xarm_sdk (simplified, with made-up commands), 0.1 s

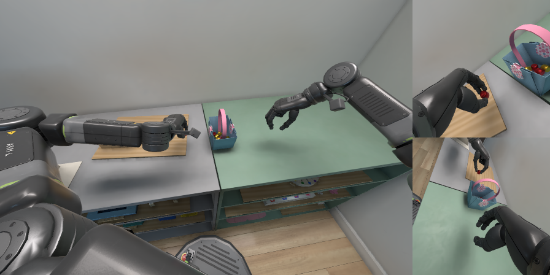R 569 -72 141, 0 0 -100, -2 100 0, 22, tips 15 28 125, 24 65 125, 6 65 125, -10 40 66, -21 39 60. L 444 284 100, 34 4 -94, -89 -32 -34, 14, tips 14 -31 124, 24 -61 126, 6 -61 125, -10 -40 60, -21 -40 54. Base. Head 22 44. Camera 93 32 509, 63 27 -73, 37 -93 -2
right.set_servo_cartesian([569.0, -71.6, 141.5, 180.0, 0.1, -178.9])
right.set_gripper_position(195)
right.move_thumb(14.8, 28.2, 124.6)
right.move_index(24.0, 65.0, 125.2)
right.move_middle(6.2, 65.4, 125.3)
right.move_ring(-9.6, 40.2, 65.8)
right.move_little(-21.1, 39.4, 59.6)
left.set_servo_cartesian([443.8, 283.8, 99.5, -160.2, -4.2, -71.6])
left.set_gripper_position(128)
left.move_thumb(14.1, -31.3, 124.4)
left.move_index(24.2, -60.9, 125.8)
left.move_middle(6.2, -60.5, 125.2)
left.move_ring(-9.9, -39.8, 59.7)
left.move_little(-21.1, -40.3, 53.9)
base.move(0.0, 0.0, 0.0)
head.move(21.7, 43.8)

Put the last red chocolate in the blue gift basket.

right.set_servo_cartesian([570.2, -71.7, 140.7, 179.9, 0.1, -178.9])
right.set_gripper_position(194)
right.move_thumb(14.9, 28.5, 124.6)
right.move_index(23.9, 64.7, 125.1)
right.move_middle(5.9, 65.3, 125.3)
right.move_ring(-9.7, 40.4, 65.4)
right.move_little(-21.7, 39.4, 59.1)
left.set_servo_cartesian([473.8, 246.2, 132.0, -146.0, -7.7, -71.6])
left.set_gripper_position(0)
left.move_thumb(16.1, -42.7, 121.2)
left.move_index(23.0, -53.6, 123.8)
left.move_middle(6.1, -56.8, 123.6)
left.move_ring(-9.9, -40.8, 57.4)
left.move_little(-21.1, -40.8, 52.0)
